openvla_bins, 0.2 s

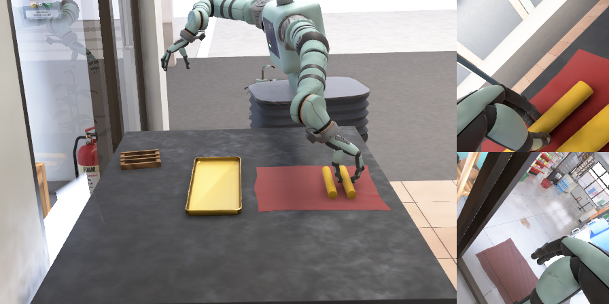R -204 -333 2359, 3 94 34, -97 11 -21, 77, tips 13 -6 104, 18 84 105, 3 84 105. L 298 66 1507, 3 96 27, -100 1 5, 18, tips 13 -23 105, 18 -54 105, 4 -54 106. Base. Camera 606, -3 -94 -34

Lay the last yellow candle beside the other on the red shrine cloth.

128 131 127 128 130 129 178 128 133 128 128 123 128 128 123 128 129 122 126 128 128 128 65 127 129 128 128 125 128 128 126 128 128 128 128
